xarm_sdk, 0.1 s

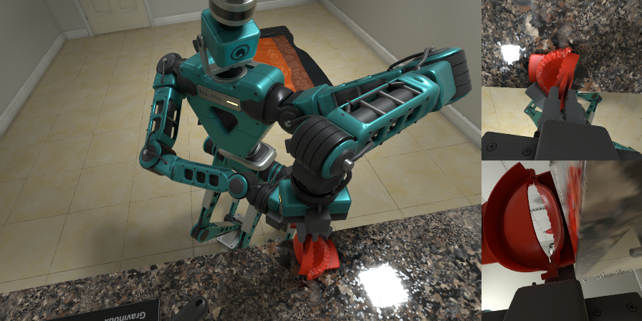R 276 409 16, 3 100 -4, 0 -4 -100, 0. L 338 396 94, -2 -2 -100, 60 -80 0, 10. Camera 590 487 549, -52 -46 -72, -59 80 -9
right.set_servo_cartesian([276.0, 409.3, 16.2, -92.1, -0.3, -1.9])
right.set_gripper_position(0)
left.set_servo_cartesian([337.7, 396.2, 94.1, 179.8, 1.3, 37.2])
left.set_gripper_position(93)

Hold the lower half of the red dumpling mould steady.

right.set_servo_cartesian([277.0, 409.1, 13.9, -92.6, -0.2, -2.0])
left.set_servo_cartesian([349.7, 380.6, 91.9, 188.2, 2.2, 37.4])
